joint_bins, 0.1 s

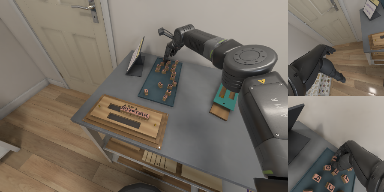R joints 113 23 -119 34 104 -46 38, 806 -293 28, 8 20 -98, 93 -36 0, 8, tips 15 30 124, 15 63 126, 6 43 75, -10 40 66, -21 39 59. L joints 25 113 33 118 111 -85 38, 385 334 276, 0 0 -100, -100 0 0, 96, tips 15 12 123, 21 -106 124, 4 -106 125, -13 -107 122, -28 -104 102. Torso joints 135. Base. Head -12 35. Camera 200 -17 404, 64 -17 -75, -20 -98 5

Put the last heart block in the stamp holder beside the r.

128 128 128 128 128 128 128 0 128 130 127 128 125 127 128 128 128 128 128 127 128 128 127 128 128 128 128 128 128 128 255 128 128 128 128 128 128 128 128 128 128 128 128 128 128 128 128 128 128 128 128 128
